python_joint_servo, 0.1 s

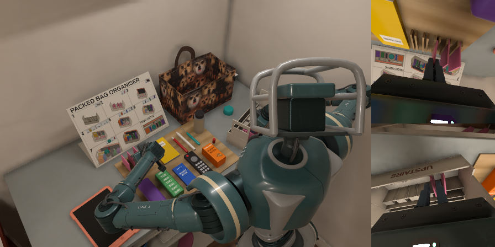R joints 73 81 -98 122 65 -53 29, 391 -329 81, 30 11 -95, -33 94 1, 16. L joints 58 45 -79 103 26 -67 73, 557 205 83, 65 5 -76, -8 100 0, 3. Torso joints 433. Base. Camera -213 490 1102, 58 -40 -72, -56 -83 1
right.servo_j([1.265, 1.415, -1.711, 2.126, 1.129, -0.933, 0.507])
right.gripper.move(0.016)
left.servo_j([1.006, 0.786, -1.384, 1.805, 0.461, -1.172, 1.268])
left.gripper.move(0.003)
torso.move(0.433)
base.move(0.000, 0.000, 0.000)

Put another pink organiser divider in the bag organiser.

right.servo_j([1.338, 1.396, -1.642, 2.148, 1.260, -1.037, 0.367])
left.servo_j([1.047, 0.794, -1.377, 1.859, 0.534, -1.151, 1.161])
left.gripper.move(0.000)
